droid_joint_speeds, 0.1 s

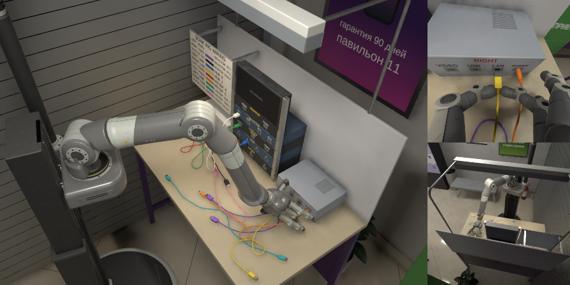R joints 22 70 1 88 -32 -31 110, 785 -188 43, 72 4 -69, 14 -99 8, 8, tips 0 -17 158, 30 94 176, 0 14 160, -30 94 176. Torso joints 953. Camera 146 -994 1338, 25 68 -69, 94 -35 0

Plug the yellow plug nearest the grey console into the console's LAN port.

[0.16, 0.06, 0.13, -0.08, -0.36, -0.05, 0.17, 1.00, 0.000, 0.000, 0.000, 0.000, 0.000, 0.000, 0.000, 0.000, 0.000, 0.000, 0.000, 0.000, 0.000]
